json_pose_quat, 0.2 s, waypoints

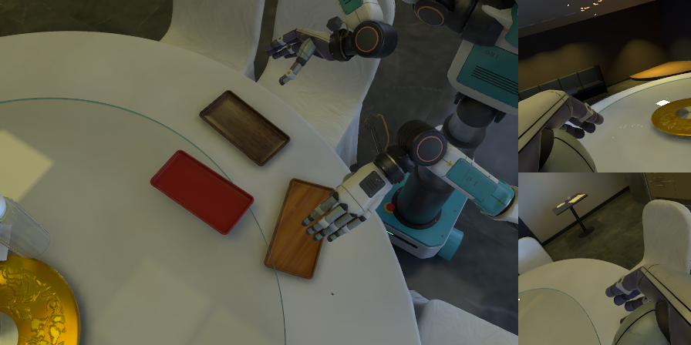R 373 -426 1202, 72 -49 -49, -64 -73 -22, 93, tips 15 -10 122, 21 103 119, 4 105 123, -13 105 119, -28 101 98. L 610 -176 1169, 37 -44 -82, -91 3 -42, 93, tips 15 10 122, 21 -103 119, 4 -105 123, -13 -106 119, -28 -102 98. Camera 981 -50 2049, -38 -27 -89, -54 84 -3
{"right": {"position": [0.373, -0.426, 1.202], "rotation": [0.087, 0.785, -0.355, 0.500], "gripper": 0.093, "thumb": [0.015, -0.010, 0.122], "index": [0.021, 0.103, 0.119], "middle": [0.004, 0.105, 0.123], "ring": [-0.013, 0.105, 0.119], "little": [-0.028, 0.101, 0.098]}, "left": {"position": [0.610, -0.176, 1.169], "rotation": [0.008, 0.628, -0.718, 0.301], "gripper": 0.093, "thumb": [0.015, 0.010, 0.122], "index": [0.021, -0.103, 0.119], "middle": [0.004, -0.105, 0.123], "ring": [-0.013, -0.106, 0.119], "little": [-0.028, -0.102, 0.098]}}

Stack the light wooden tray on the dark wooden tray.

{"left": {"position": [0.617, -0.199, 1.166], "rotation": [-0.057, 0.606, -0.758, 0.234]}}
